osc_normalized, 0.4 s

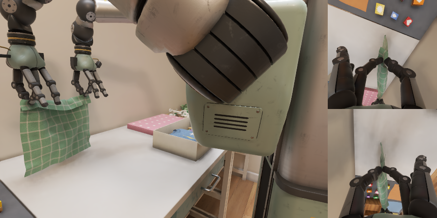R 592 -100 259, 0 2 -100, -100 -2 0, 0, tips 0 -9 145, 23 84 143, 0 6 147, -23 78 145. L 591 114 259, -1 -3 -100, 100 -1 -1, 0, tips 0 12 146, 23 -86 142, 0 -4 147, -23 -78 145. Base. Camera 64 481 352, 31 -93 -19, -95 -32 5

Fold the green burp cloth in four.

[-0.004, -0.010, 0.040, 0.002, 0.000, -0.013, 1.00, 0.000, 0.000, 0.000, 0.000, 0.000, 0.000, 0.000, 0.000, 0.000, 0.000, 0.000, 0.000, -0.015, -0.009, 0.032, 0.003, -0.007, 0.021, 1.00, 0.000, 0.000, 0.000, 0.000, 0.000, 0.000, 0.000, 0.000, 0.000, 0.000, 0.000, 0.000, 0.000, 0.000, 0.000]
